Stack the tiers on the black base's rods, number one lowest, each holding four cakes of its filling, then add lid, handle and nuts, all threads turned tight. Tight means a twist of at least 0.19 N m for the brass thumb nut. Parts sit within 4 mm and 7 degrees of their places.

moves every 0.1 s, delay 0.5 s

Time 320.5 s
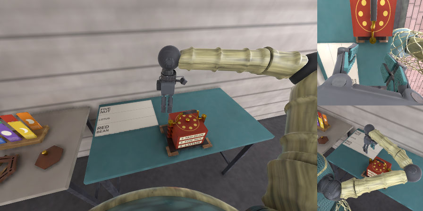C541 R506601361500600500494500400070e625548343 E490541

R499500500
hold
hold
hold
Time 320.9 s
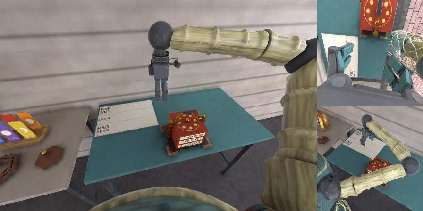C541 R499585363500600500504500400090e618540345 E490541

hold
hold
hold
hold
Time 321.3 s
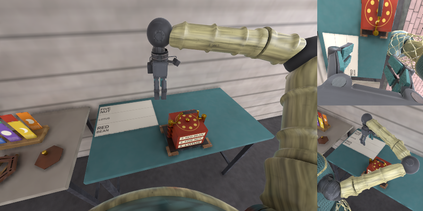C541 R498584363500600500504500400090e617539345 E490541

hold
hold
hold
hold
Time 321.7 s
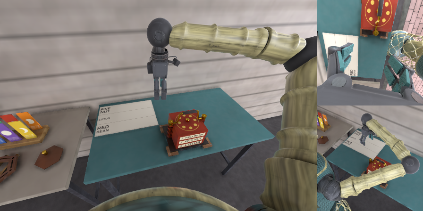C541 R498584363500600500504500400090e617539345 E490541

done
